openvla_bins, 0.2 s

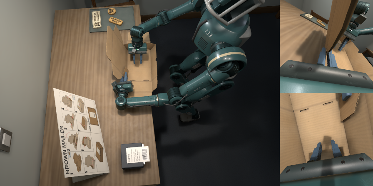R -14 -202 1413, 1 72 70, -100 1 0, 31. L -93 -111 1342, 5 -81 58, 96 -12 -25, 8. Base. Camera 2083, 0 -41 -91

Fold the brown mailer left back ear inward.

128 128 128 128 128 128 74 130 130 128 128 128 128 36 128 128 128
